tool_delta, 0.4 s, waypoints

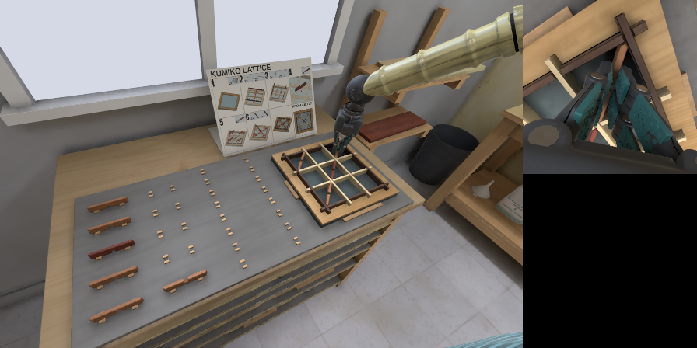R 331 565 695, 0 100 0, 95 0 -32, 7. Base. Camera 621, 6 72 69, 100 -8 0

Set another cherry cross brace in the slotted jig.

R500500507500500500493 B500500500
